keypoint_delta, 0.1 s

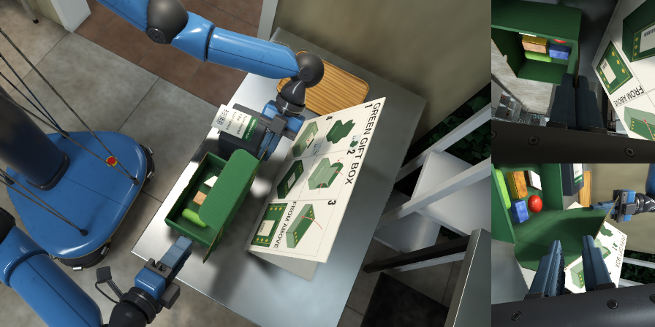R -54 777 116, 48 39 78, 6 -91 41, 24. L 126 833 356, -31 77 -57, 88 0 -48, 5. Base. Camera 991, 9 93 37, 100 -9 0

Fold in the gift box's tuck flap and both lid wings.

R506492492493527484479514510 L500501500496499503504499499 B500500500
